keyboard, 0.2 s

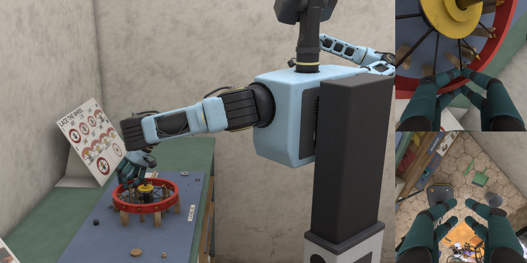R 403 351 1558, 0 100 0, 80 0 59, 13, tips 19 -14 131, 19 15 131, -19 15 131, -19 -14 131. L -263 597 1320, -48 85 -23, -62 -51 -60, 0, tips 18 8 129, 19 -7 129, -19 -6 129, -19 5 129. Base. Camera 683, -1 30 95, 100 2 0

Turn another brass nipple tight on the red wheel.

L> a2 r1 s3 i11 q4 l7
